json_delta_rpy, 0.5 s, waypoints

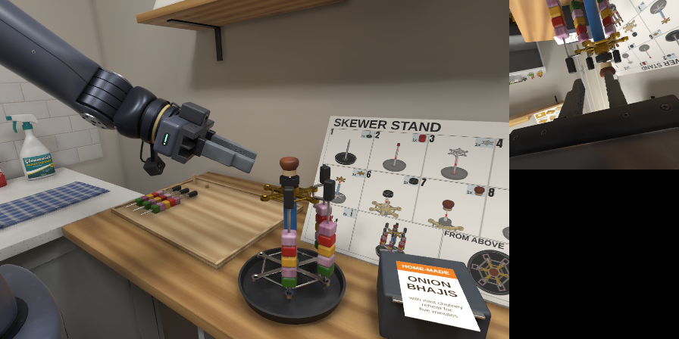R 410 -223 1158, 51 -74 -43, 82 57 -1, 32. Base. Camera 103 -505 1272, 72 63 -30, 64 -76 -5

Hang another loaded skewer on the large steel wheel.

{"arm": {"position": {"x": 31.9, "y": 148.4, "z": -48.8}, "rotation": {"roll": 23.3, "pitch": 15.5, "yaw": 21.0}}, "base": {"forward": 0.1, "left": 0.2, "turn_left": 0.0}}
